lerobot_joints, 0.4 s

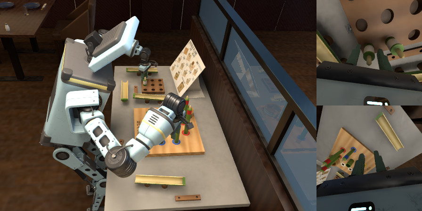R joints 112 75 -62 111 -80 105 -98, 431 -396 321, 14 11 -98, -68 -71 -18, 26. L joints 99 75 -94 99 84 -74 -12, 442 468 51, 0 0 -100, -60 -80 0, 45. Torso joints 440. Base. Camera 134 -1195 1193, 19 74 -64, 98 -21 5
{"right_j1.pos": 112.4, "right_j2.pos": 74.7, "right_j3.pos": -62.3, "right_j4.pos": 110.7, "right_j5.pos": -80.0, "right_j6.pos": 105.1, "right_j7.pos": -97.6, "right_grip.pos": 24, "left_j1.pos": 99.1, "left_j2.pos": 75.3, "left_j3.pos": -93.6, "left_j4.pos": 99.4, "left_j5.pos": 83.7, "left_j6.pos": -74.1, "left_j7.pos": -12.1, "left_grip.pos": 41, "t1.pos": 440.3, "forward.pos": 0.0, "left.pos": 0.0, "turn_left.pos": 0.0}

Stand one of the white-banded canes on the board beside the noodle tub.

{"right_j1.pos": 112.3, "right_j2.pos": 74.7, "right_j3.pos": -62.4, "right_j4.pos": 110.7, "right_j5.pos": -80.0, "right_j6.pos": 105.0, "right_j7.pos": -97.6, "right_grip.pos": 24, "left_j1.pos": 98.6, "left_j2.pos": 75.2, "left_j3.pos": -93.6, "left_j4.pos": 99.3, "left_j5.pos": 83.6, "left_j6.pos": -73.7, "left_j7.pos": -11.6, "left_grip.pos": 4, "t1.pos": 440.3, "forward.pos": 0.0, "left.pos": 0.0, "turn_left.pos": 0.0}
